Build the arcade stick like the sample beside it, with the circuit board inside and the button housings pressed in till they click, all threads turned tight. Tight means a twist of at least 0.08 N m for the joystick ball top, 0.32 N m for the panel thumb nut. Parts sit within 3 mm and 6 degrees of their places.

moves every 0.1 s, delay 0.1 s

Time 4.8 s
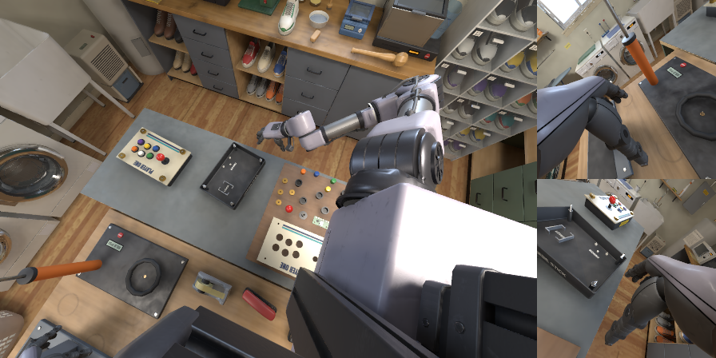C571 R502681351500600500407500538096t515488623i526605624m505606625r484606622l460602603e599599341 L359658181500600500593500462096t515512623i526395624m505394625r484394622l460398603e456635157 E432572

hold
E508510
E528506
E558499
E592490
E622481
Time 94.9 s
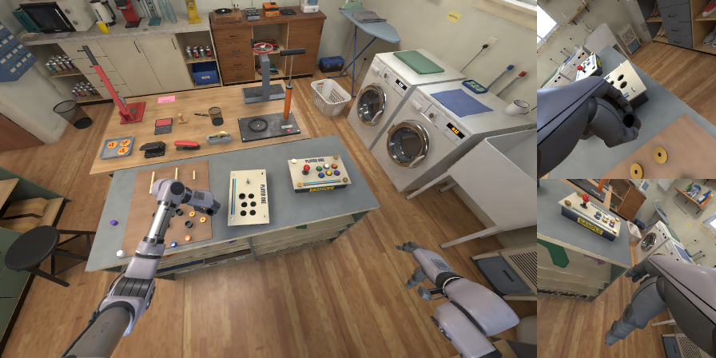C557 R610661267500600500521500598096t515488623i526605624m505606625r484606622l460602603e617601162 L433683328500600500400500491026t515475624i522434625m505434625r488458556l472461552e406639249 E511557

L552496519
L551496518
L547497517500499500500
L537502513
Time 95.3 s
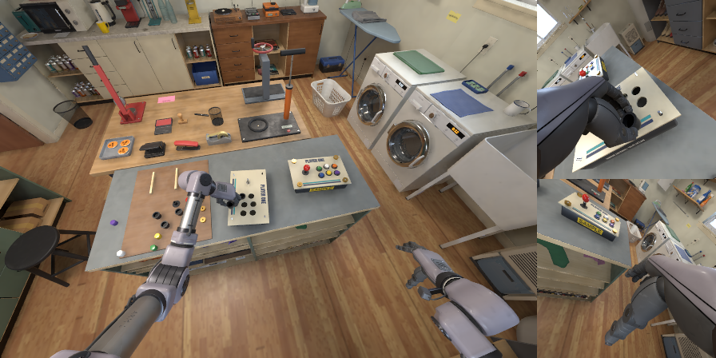C557 R610661267500600500521500598096t515488623i526605624m505606625r484606622l460602603e617601162 L458682336500600500400500490026t515475624i522434625m505434625r488457556l472460551e432639258 E511557

L525507509
L511507504
hold
hold
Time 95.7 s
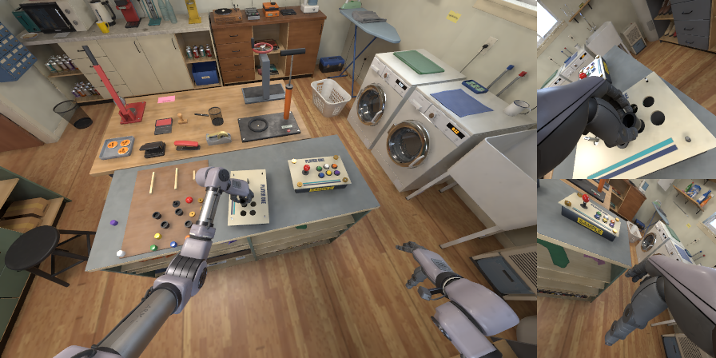C557 R610661267500600500521500598096t515488623i526605624m505606625r484606622l460602603e617601162 L467684339500600500401500490026t515475624i522434625m505434625r488457556l472460551e438637260 E511557

hold
hold
L500502500
L500505500
L501506499
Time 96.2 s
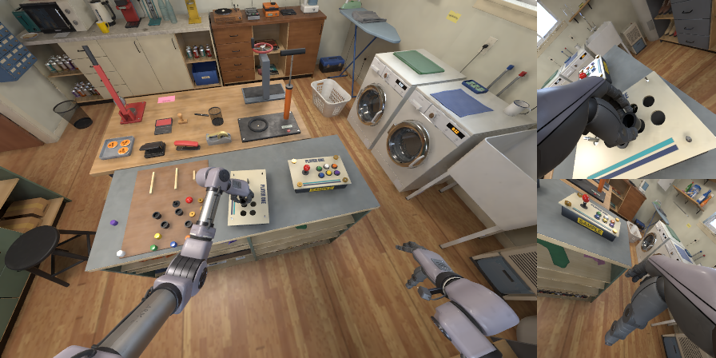C557 R610661267500600500521500598096t515488623i526605624m505606625r484606622l460602603e617600162 L467685340500600500401500490026t515475624i522434625m505434625r488457556l472460551e438637260 E511557

L501506499
L500506500
L500506500
L500504500
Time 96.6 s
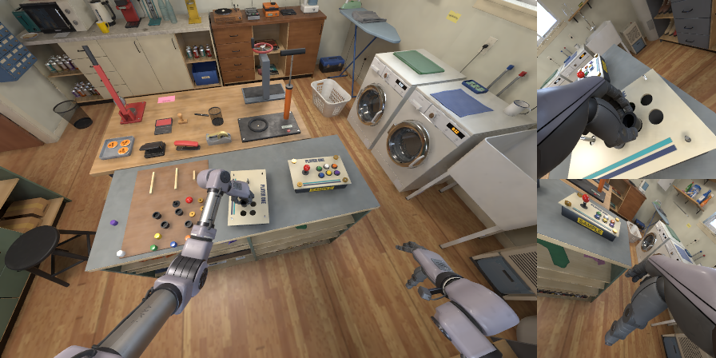C557 R610661267500600500521500598096t515488623i526605624m505606625r484606622l460602603e617600162 L467687339500600500401500490026t515475624i522434625m505434625r488457556l472460551e438637260 E511557

L500503500
L500503500
L500503500t503478494i499511497
L500503500
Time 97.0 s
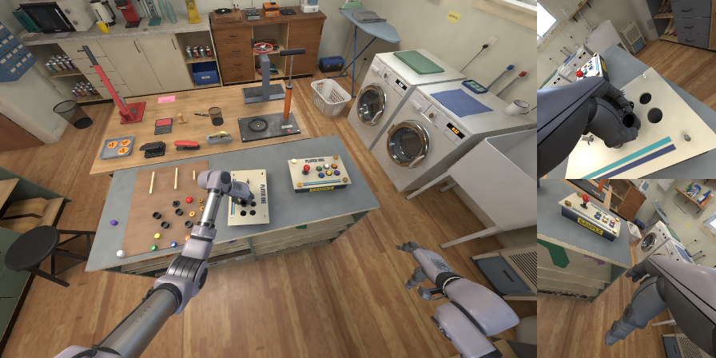C557 R610661267500600500521500598096t515488623i526605624m505606625r484606622l460602603e617600162 L467688339500600500401500490026t515475624i522434625m505434625r488457556l472460551e438637260 E511557

L500503500
L500504500
L500505500
L500505500
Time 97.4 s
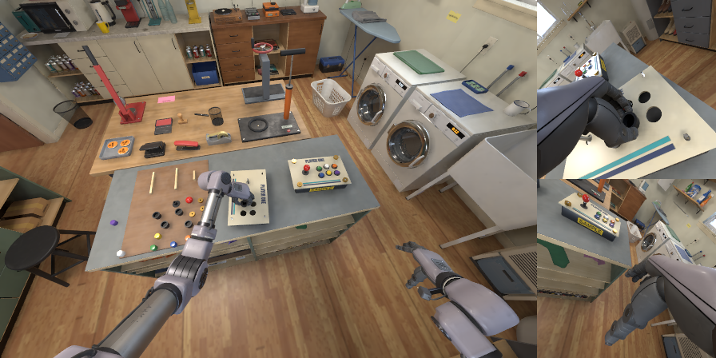C557 R610661267500600500521500598096t515488623i526605624m505606625r484606622l460602603e617600162 L467690339500600500401500490026t515475624i522434625m505434625r488457556l472460551e438637260 E511557

L500504500
hold
L500501500
hold
hold
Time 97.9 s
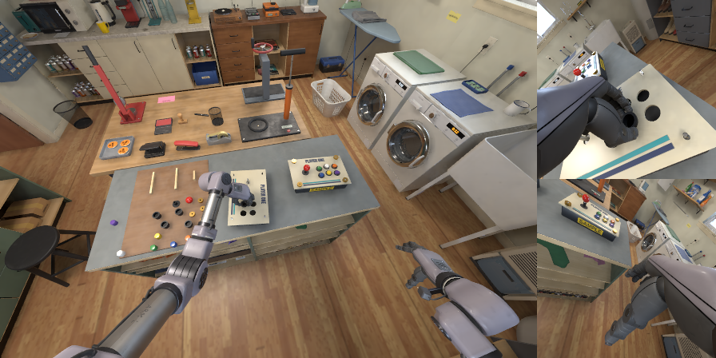C557 R610661267500600500521500598096t515488623i526605624m505606625r484606622l460602603e617600162 L467691339500600500401500490026t515475624i522434625m505434625r488457556l472460551e438637260 E511557

Lt502481495i499510498m500508498
L500500500500499500500t501492498i500504499m500503499
Lt500501500i500500499m500500499
L500501500500500500500i500499500m500500499
Lt500501500m500499500
